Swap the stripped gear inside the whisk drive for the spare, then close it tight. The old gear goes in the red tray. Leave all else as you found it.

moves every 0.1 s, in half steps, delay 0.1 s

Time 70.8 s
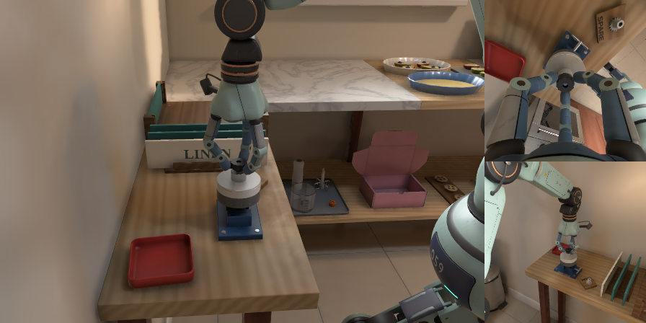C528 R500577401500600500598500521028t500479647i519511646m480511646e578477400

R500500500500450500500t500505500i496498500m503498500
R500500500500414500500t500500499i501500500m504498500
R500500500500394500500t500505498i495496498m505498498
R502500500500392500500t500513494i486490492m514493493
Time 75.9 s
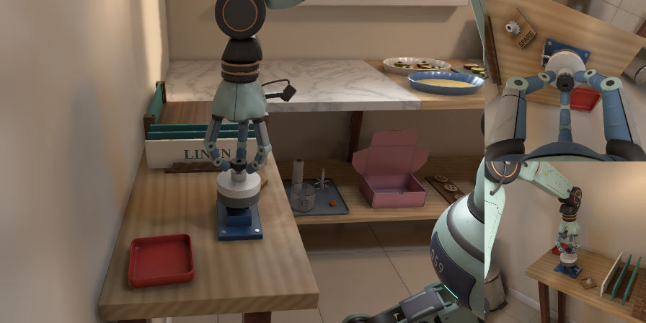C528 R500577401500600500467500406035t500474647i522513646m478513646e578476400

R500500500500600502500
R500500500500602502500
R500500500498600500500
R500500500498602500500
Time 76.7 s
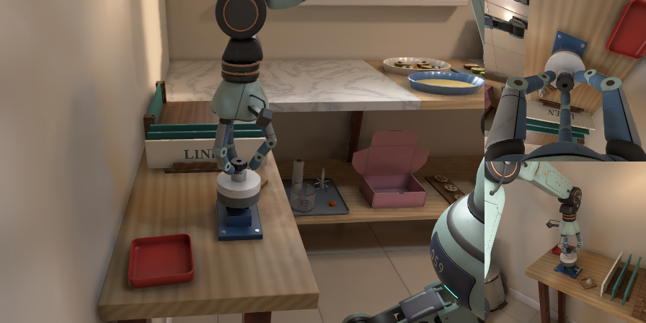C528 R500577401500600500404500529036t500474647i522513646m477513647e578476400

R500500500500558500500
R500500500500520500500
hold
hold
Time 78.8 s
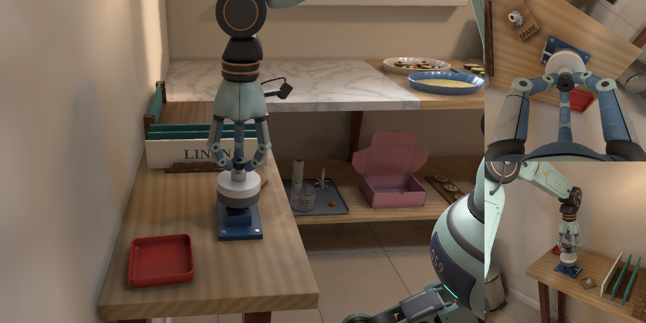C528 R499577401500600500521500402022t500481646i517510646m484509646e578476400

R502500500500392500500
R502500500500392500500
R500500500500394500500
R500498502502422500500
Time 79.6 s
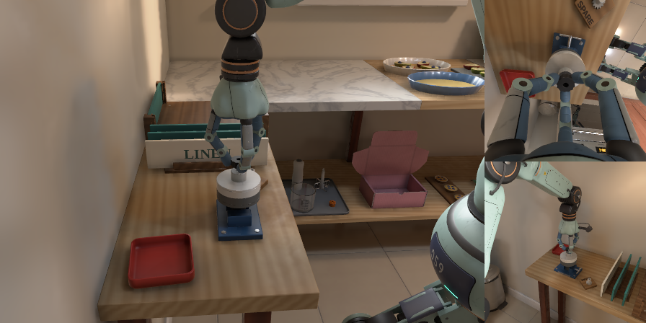C528 R500576401500600500598500478022t500481646i517510647m484509646e578476400

R500498500500500500500t500516493i478487487m521491488
Rt500517491i476486484m523489486
R500496500t500516492i478487486m521490488
R500482500t500513494i481489489m517493491
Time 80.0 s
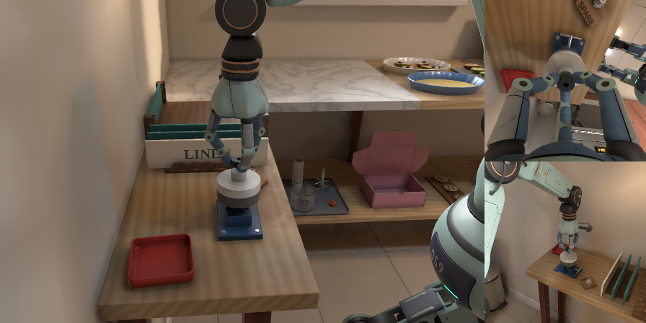C528 R500576401500600500598500478022t500481646i517510647m484510646e578476400

R503464495
R511462482500504500500
R516468465500510500500m517492491
R527482443500516500500
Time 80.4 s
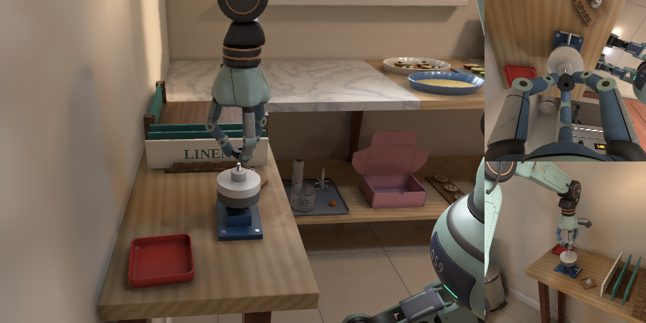C528 R501569398500600500597500476022t500481646i518510647m484510646e583474399

R536494425500520500500
R542504414500524500500
R541512416498524500500i479488488m518491490
R534528427498524498500t500515493i477487486m520490489
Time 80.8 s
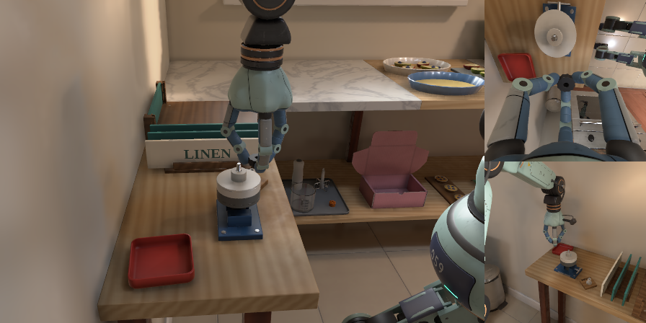C528 R509568382499600501592501461022t500481646i518510647m484510646e589471396

R527548443498524498500t500517492i474486484m522488487
R516570463498522500500t500518491i473486483m523488486
R509586480500522500500t500516492i476487485m521489488
R505596493500518500500t501518491i474485483m523488486
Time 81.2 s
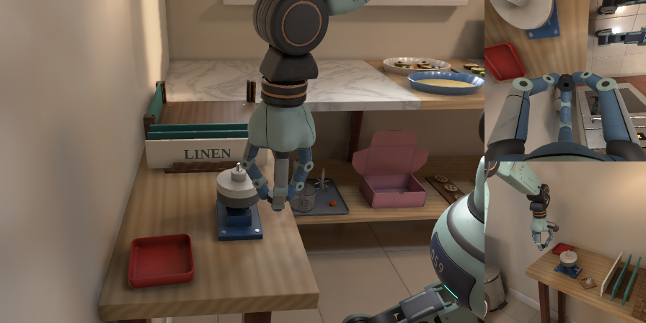C528 R515580371500600500584500445022t500482646i518510647m484510646e584473393

R500594498498512500500
R500580500498506500500
R500568502i474486484
R500548502
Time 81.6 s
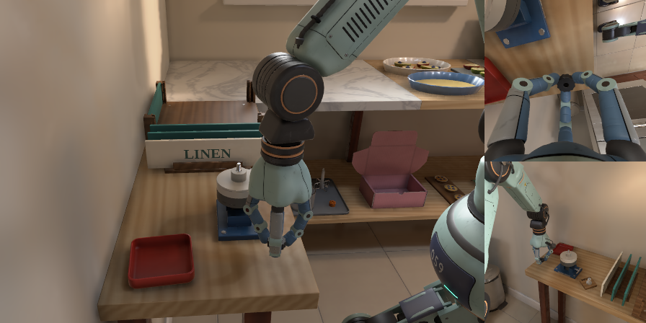C528 R515601371500600500579500439022t500482646i518510647m484510646e575479390

R500530500t501515493i477487486m521490488
R500514500t501513494i479488488m518492490
Rt501512495i480489489m517493492
Rt501513494i479488488m518492490
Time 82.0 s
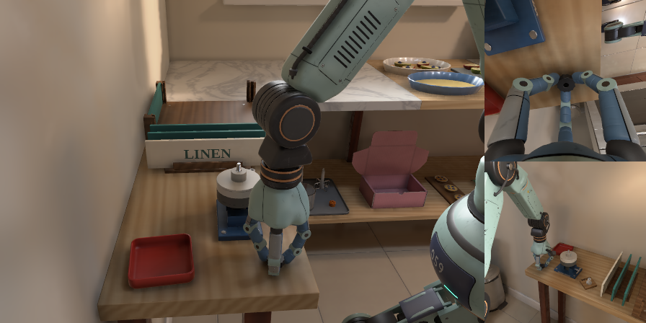C528 R515605371500600500579500439022t500481646i518510647m484510646e572480390

Rt501512494i480489488m517492491
Rt501510495i484491491m514494493
Rt500503499i494497498m505498498
Rt500499500i501500500m499501500
Rt500497500i503501500m497502500
Rt500495500i504502500m496502500
Rt500491500i507504500m491505500
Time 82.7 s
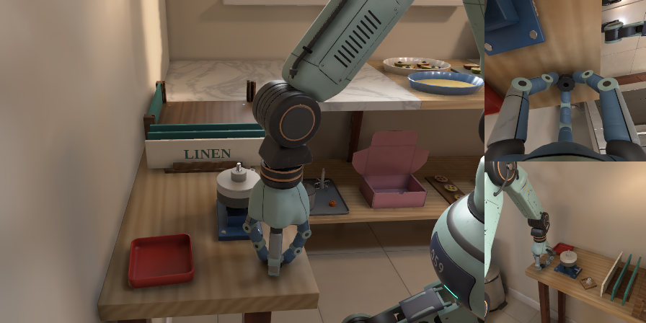C528 R515605371500600500579500439028t500479646i520511647m482511647e572480390

Ri508505500m493503500
Rt500496500
Ri505503500
Ri503502500
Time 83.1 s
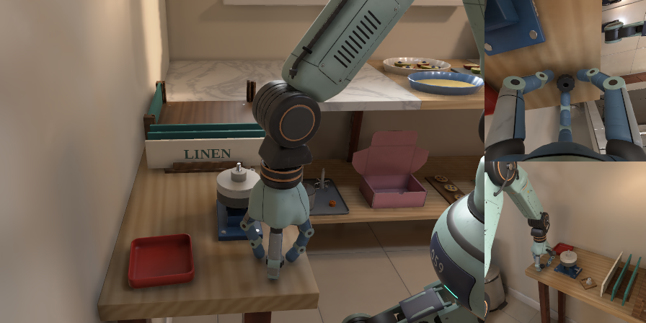C528 R515605371500600500579500439043t500471646i527515646m475515647e572480390

hold
Ri500501500
R500496500i499500500
R500478500
R500456500i497498500
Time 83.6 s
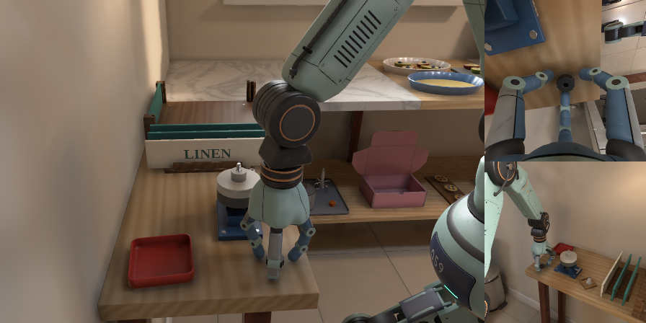C528 R515604371500600500579500439045t500471646i528517646m475515647e574479390

R500432500
R500410500
R498398502
R497398507
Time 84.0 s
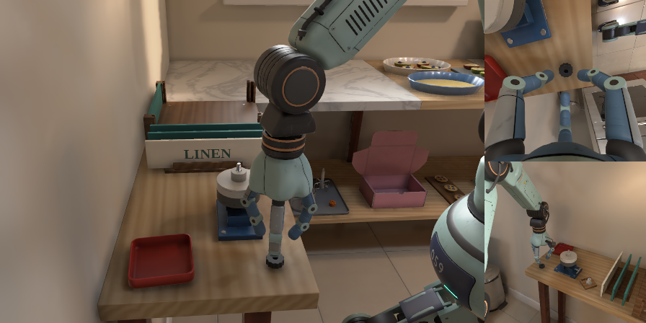C528 R515588371499600499579500439043t500471646i526515646m475515647e584474393

R490412522
R481432542
R468454564
R461476580
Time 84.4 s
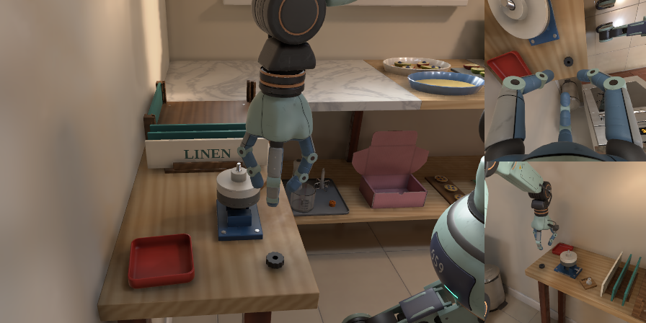C528 R512570377499600499579500439042t500471646i525515646m475515647e589472396

R458490586
R458500586502500500500
R465512571
R474524553
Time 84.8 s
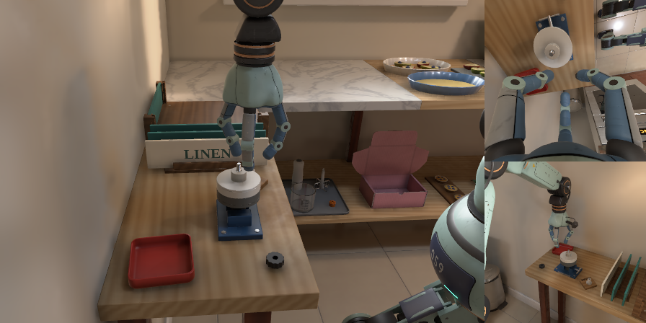C528 R503569395500600499579499439042t500471646i525515646m475515647e582474399

R485542531
R492556513
R498550502
R500536500
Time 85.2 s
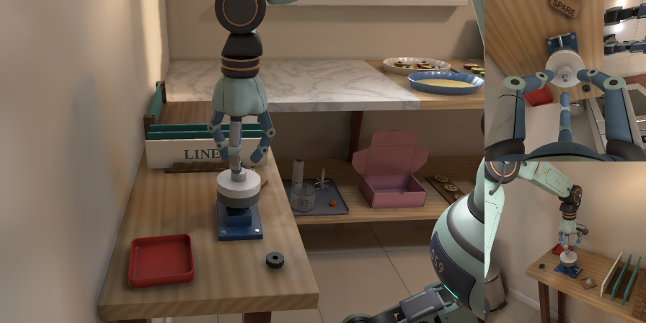C528 R499578401500600500579500439042t500471646i525515646m475515647e577477400

R500518500
hold
hold
hold
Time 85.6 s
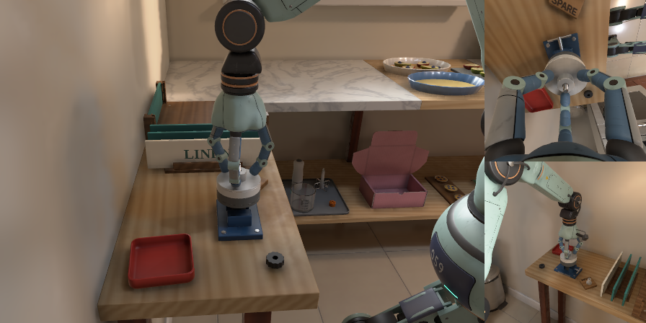C528 R500582401500600500579500439042t500471646i525515646m475515647e576477400

Rt500505500i496498500m505497500
hold
Ri496498500
Rt500505500i496497500m505497500
Ri496497500m505497500
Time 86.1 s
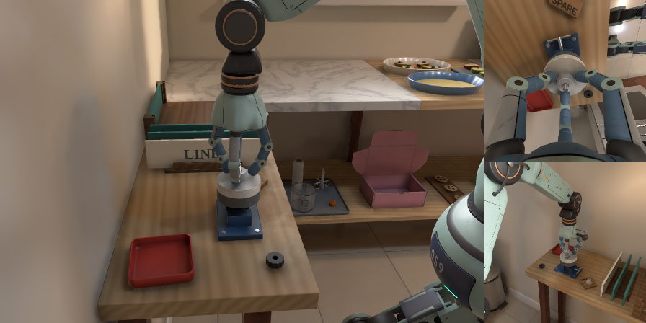C528 R500582401500600500579500439033t500476646i522513646m479512647e576477400

Rt500505500i496497500m505497500
Rt500505500i496498500m505497500
Rt500500501i496498500m501500500
Rt500503499i496498499m505497498
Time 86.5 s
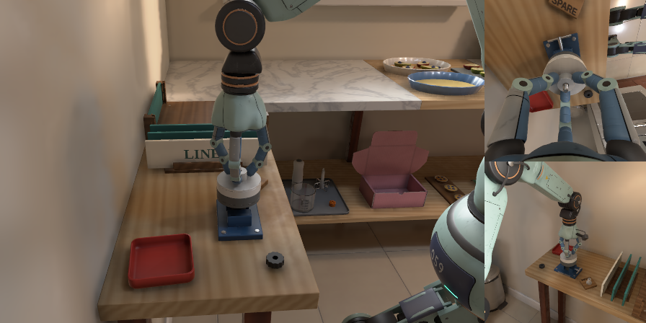C528 R500581401500600500579500439024t500480647i518510647m483510648e576477400

Rt500509495i489494494m512493493
R500502500t500512494i486492492m516490491
hold
R500490500m515492492
R500470500
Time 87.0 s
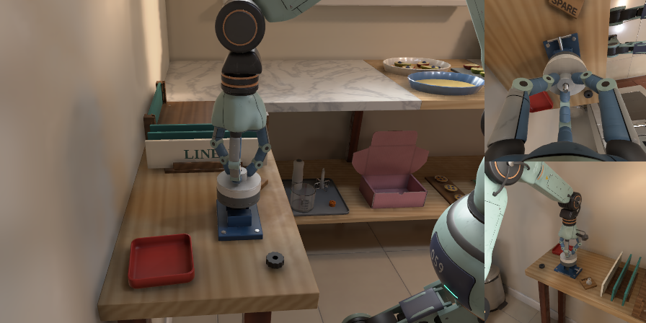C528 R500582401500600500579500439021t500482646i517510646m484508646e576477400

R500448500i487492493
R498430500
R491430506
R476444516
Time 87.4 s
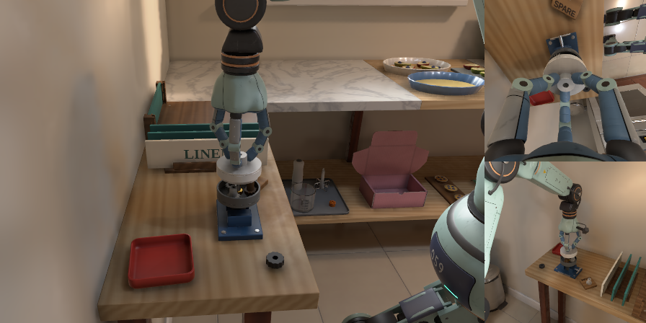C528 R499569401500600500579500439021t500482646i517510646m484508646e580475400

R456468530t500511495i486491492m516492492
R436486543t500513494i484490491m518491490
R423498551t500514493i482489490m520490489
R416504557t500513494i484490491m518492490
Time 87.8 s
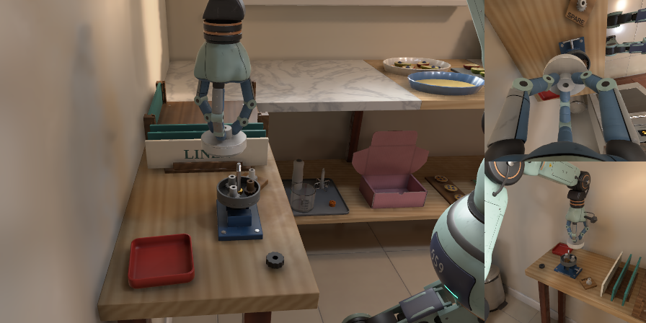C528 R488563408500600500579500439021t500482646i517509646m484508646e570481402

R423514551t500514493i482489489m519491489
R438530543t500515493i481489489m520490489
R456552530
R474574516
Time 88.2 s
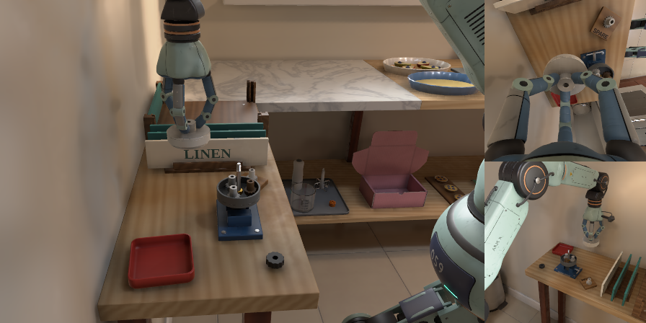C528 R473568418501600500579499439020t500482646i517509646m485509646e557492407

R489588508
R496596503
R500592500
R500580498
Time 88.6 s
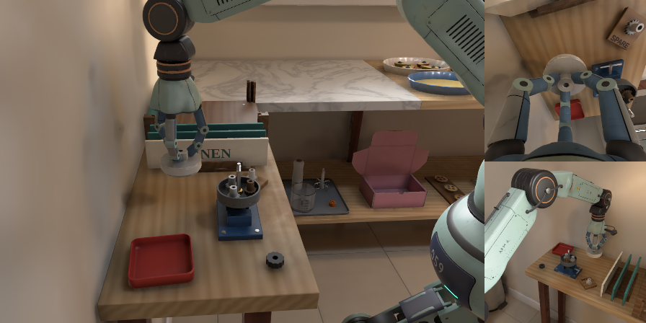C528 R471587420500600500579500439020t500482646i517509646m485509646e551498408

R502558500
R502540500t500512495i484490491m517492491
R500520500t500511495i486491492m515493492
R500508500t500510496i486492493m514493493
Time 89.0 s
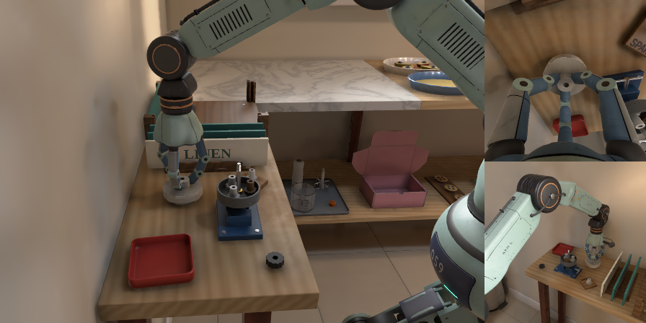C528 R471599420500600500579500439021t500482646i517509646m485509646e549501408

Rt500510495
Rt500512494i484491491m516492491
Rt500514494i482490490m518491490
Rt500507497i491495495m509495495
Rt500499500i500500501m500500501
Rt500497500i502501500m498501500
Rt500496500i503502500m497502500
hold
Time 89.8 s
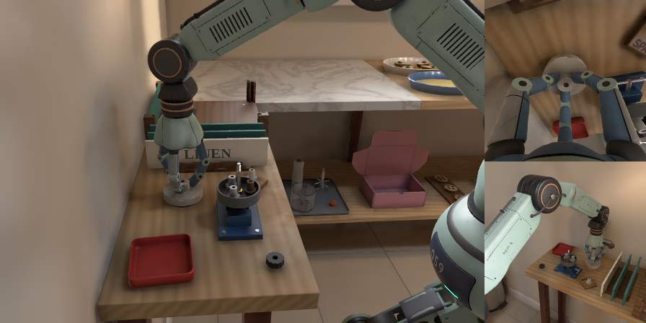C528 R471599420500600500579500439025t500479646i519510647m483509647e549501408

Ri502501500
Ri501500500m498502500
Rt500499500m498501500
Rm498501500
Ri500501500
R500488500
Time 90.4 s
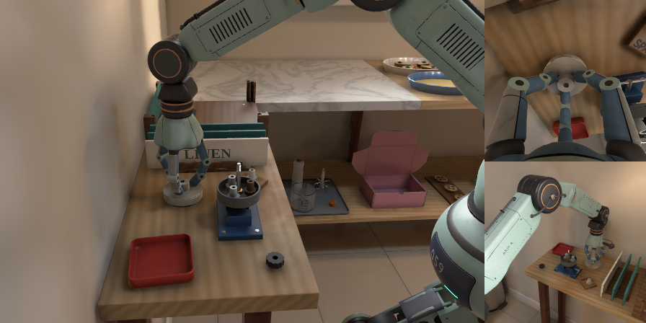C528 R471599420500600500579500439031t500477646i521511646m480512647e549501408

R500466500
R500438500500502500500
R500412500500506500500
R504404497500508500500
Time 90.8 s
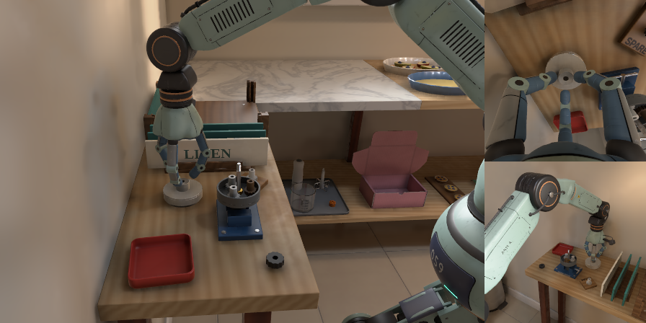C528 R471590420500600500578500438031t500476646i521512646m479512647e552497408

R511404494500512500500
R526416485500514500500
R548442472500516498500
R570466460500516498500
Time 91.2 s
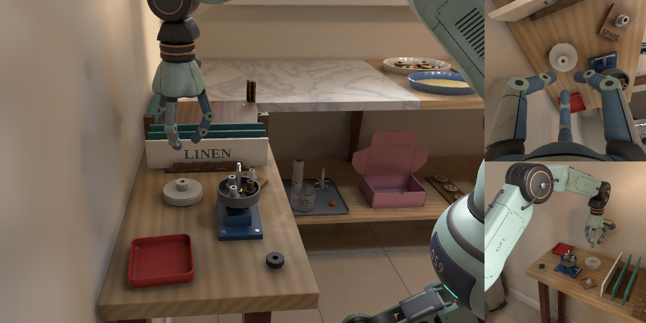C528 R475571418499600500572500431031t500476646i521512646m479512647e561488405

R585486453500514500500
R593496448500514500500
R589500451500516498500
R578508456500514498500
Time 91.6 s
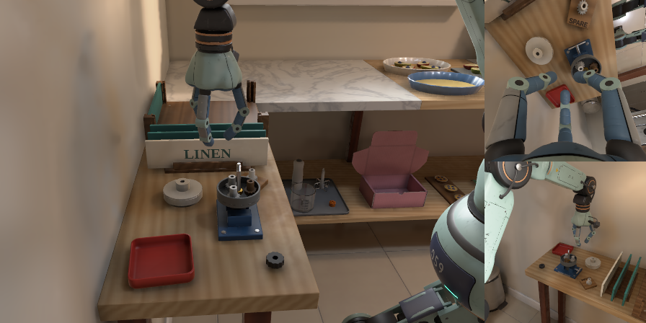C528 R494568407499600500564501423031t500476646i521512646m479512647e578476401

R557520468500510498500
R535526480498506498500
R515526491
R504518497
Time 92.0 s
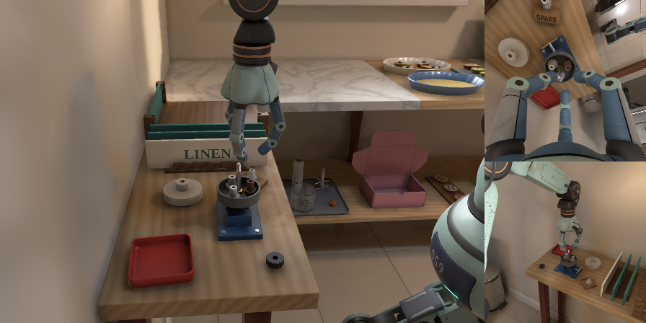C528 R505572402500600500558500419032t500476646i521512646m479512647e584473400

R502512500
hold
hold
hold
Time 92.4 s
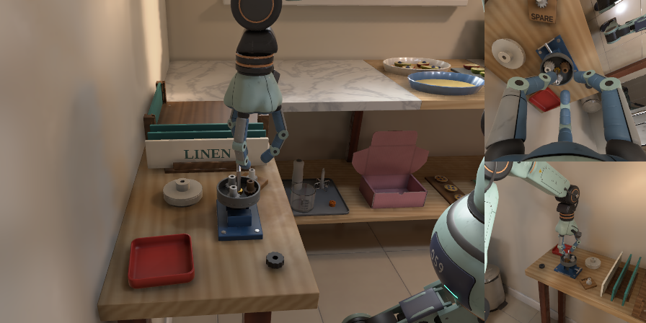C528 R505574401500600500559500419032t500476646i521512646m479512647e583474400

hold
R500518498
R500534498
R500546500
R500548500
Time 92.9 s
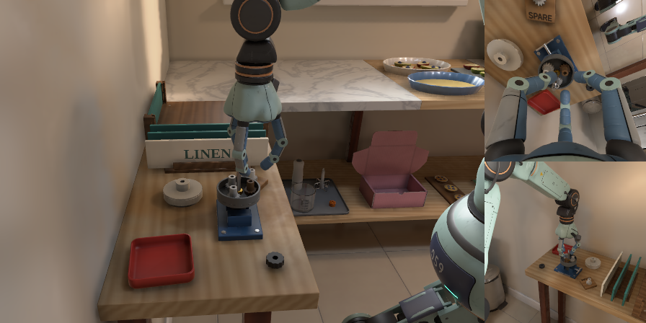C528 R505580401500600500559500419032t500476646i521512646m479512647e581475400

R500540500
R500526500
R500512500
R500504500
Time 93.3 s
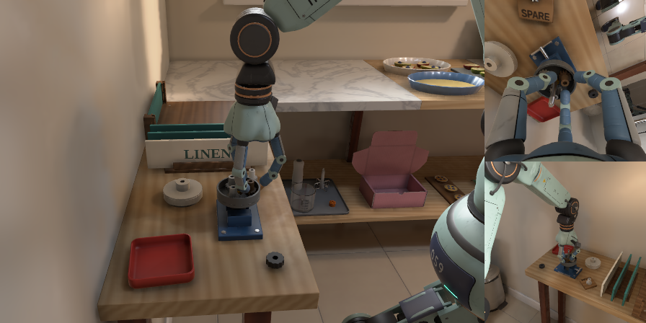C528 R505586401500600499559500419032t500476646i521512646m479512647e578476400

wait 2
Rt500504500i496498500m504498500
hold
Rt500504500i496498500m504498500
Rt500504500i496497500m504497500
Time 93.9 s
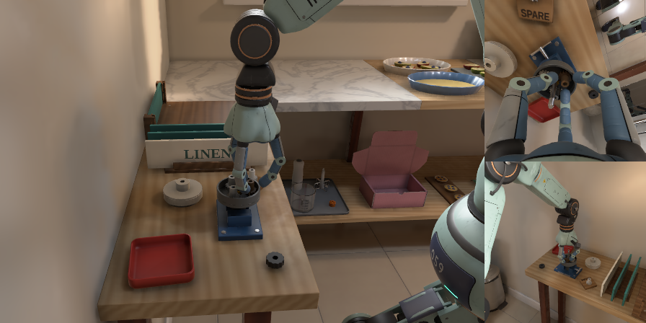C528 R505587401500600500559500419024t500480646i517510646m483510647e578476400

Rt500504500i496497500m504497500
Rt500504500i501500500m504497500
Rt500504501i501500500m505498500
Rt500504501m505498500
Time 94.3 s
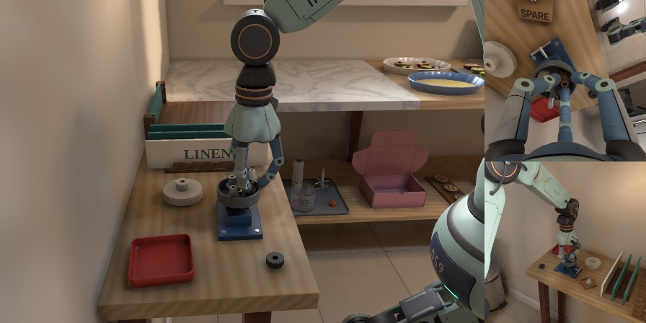C528 R505586401500600500559500419018t500484646i517510647m486507647e578476400

Rt500504500m505498500
Rt500506500m505497500
Rt500504498i495497498m504497497
Rt500506496i491495496m508495494
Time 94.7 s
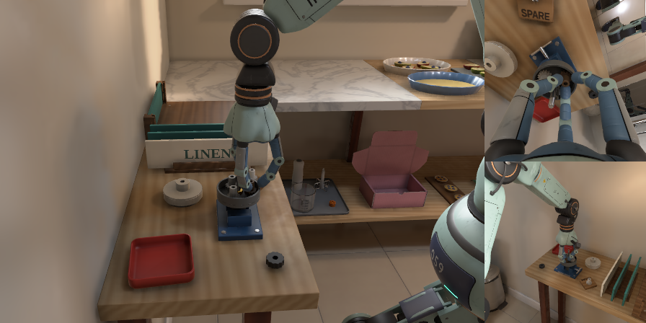C528 R505586401500600500559500419014t500488648i517510647m490506647e578476400

R502498500t500508494i488493494m510493492
R500484500t500508496i489494495m509494494
R500464500t500508496i489494494m509494494
R500438500i495497498m508494496
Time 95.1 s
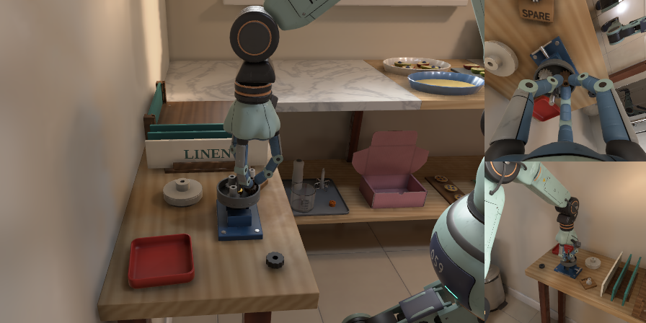C528 R505583401500600500559500419008t500488646i512507645m491506646e580475400

R498422498
R491426493
R481442485t500508496i493496496m509492494
R462464468t500509496i492495496m510491493
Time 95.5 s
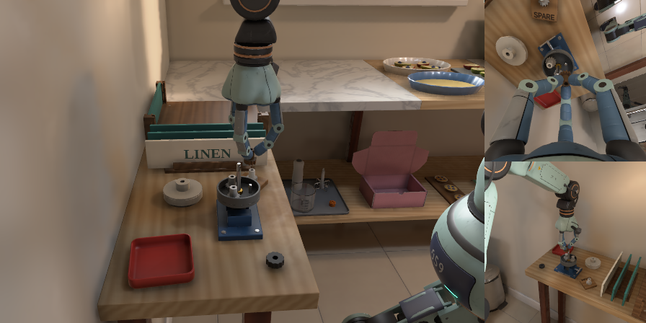C528 R503568400500600500559500419009t500488646i512507645m491507646e584473399

R443482453t500507497i495497497m507492495
R427496441
R422500436t500508496i495497497
R422502432t500509496i493496497m509492494
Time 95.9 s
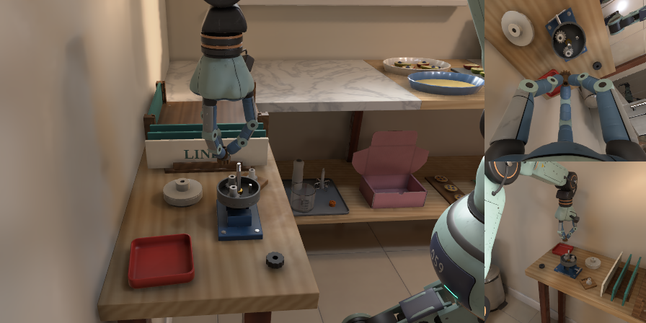C528 R489565387500600500559500419008t500488646i512507645m491506646e572480396

R422504434t500511495i492495496m510491493
R425514438t500511494m511490492
R434530444i492495495
R451552460
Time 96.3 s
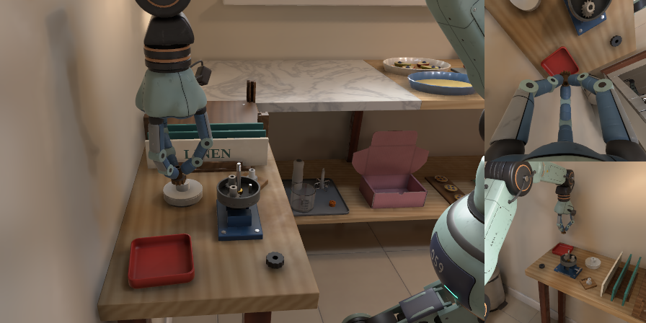C528 R472570372501600500559500419008t500488646i512507645m491506646e557492390

R465572471
R484576487
R495572497t500509496i493496497m509490494
R500558500t500508496i495497497m507491494
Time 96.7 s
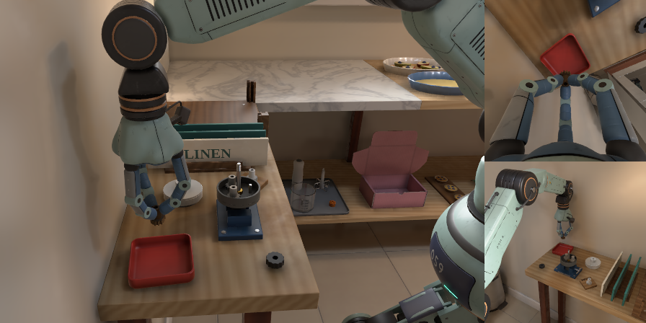C528 R469584370500600500559500419008t500488646i512507644m491506646e551500387

R502540500i496497498m506492495
R502520500
hold
hold
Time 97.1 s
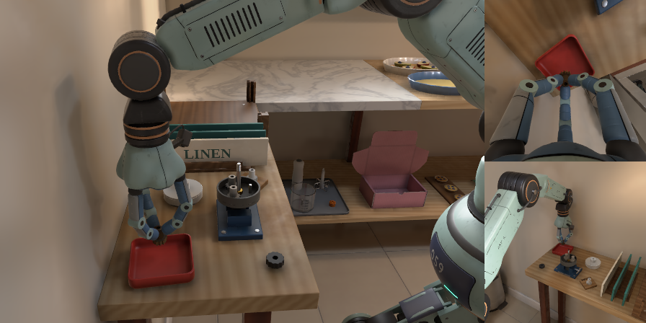C528 R469589370500600500559500419008t500488646i512507645m490505646e550501387

hold
R500516500
R500532500
R498544500
R500546500
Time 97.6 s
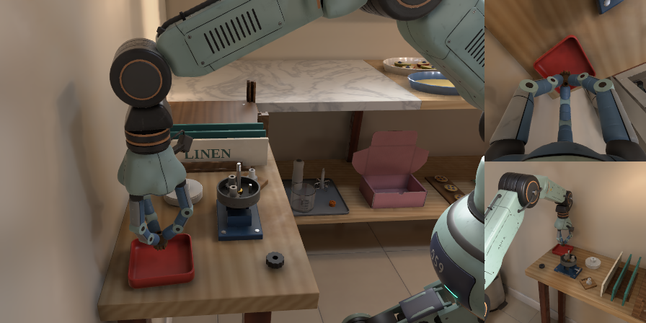C528 R469595370500600500559500419008t500488646i512507645m490505646e548503387

R500538500
R500524500
R500512500
Ri497497498m507492495
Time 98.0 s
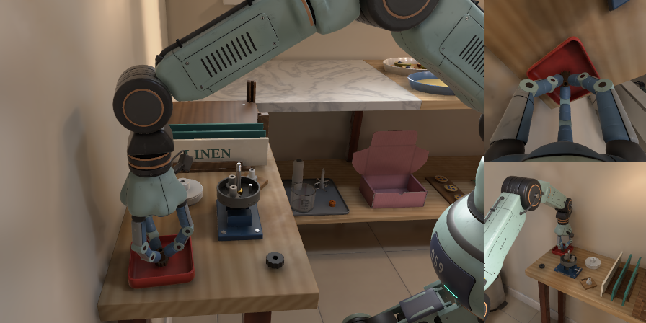C528 R469601370500600500559500419008t500488646i512507645m490505646e547505387

hold
hold
Rt500504498i498499499m503496498
Rt500499500i499500500m500500501
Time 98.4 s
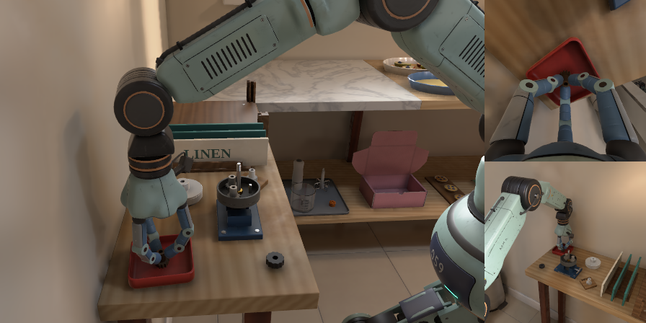C528 R469601370500600500559500419009t500488646i512507645m490505646e547505387

R500500500t500498500i502501500m498501500
Rt500496500i504502500m496502500
Rt500491500i509505501m491505500
Rt500491500m491505500
